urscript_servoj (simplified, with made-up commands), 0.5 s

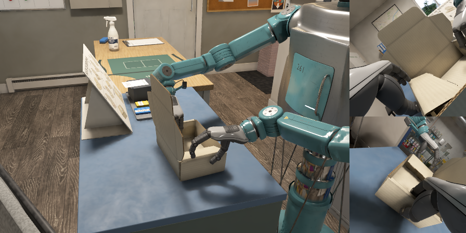R joints 62 18 -50 51 87 -77 -75, 558 -119 883, -1 5 -100, -4 100 5, 4, tips 15 37 124, 21 56 125, 5 57 125. L joints 61 41 -88 114 -11 -65 93, 539 117 931, 49 -12 -86, -86 7 -50, 55, tips 15 -12 124, 21 -82 125, 4 -82 125. Torso joints 341. Base. Camera 808 801 1430, -23 -86 -45, -97 26 0
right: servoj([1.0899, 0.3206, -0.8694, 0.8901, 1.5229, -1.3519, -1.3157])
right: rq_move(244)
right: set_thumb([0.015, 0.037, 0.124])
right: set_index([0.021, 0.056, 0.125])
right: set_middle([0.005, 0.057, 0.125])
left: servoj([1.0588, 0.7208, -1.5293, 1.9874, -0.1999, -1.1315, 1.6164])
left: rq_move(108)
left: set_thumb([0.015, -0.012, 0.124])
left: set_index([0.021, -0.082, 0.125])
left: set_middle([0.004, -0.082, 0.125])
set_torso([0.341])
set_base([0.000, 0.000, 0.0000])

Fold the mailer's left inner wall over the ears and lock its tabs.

right: servoj([1.0905, 0.3219, -0.8695, 0.8939, 1.5227, -1.3522, -1.3119])
right: rq_move(255)
right: set_thumb([0.018, 0.057, 0.116])
right: set_index([0.020, 0.042, 0.120])
right: set_middle([0.004, 0.052, 0.122])
left: servoj([1.1498, 0.8416, -1.5978, 1.9338, -0.1771, -0.6467, 1.5402])
left: set_thumb([0.016, -0.012, 0.124])
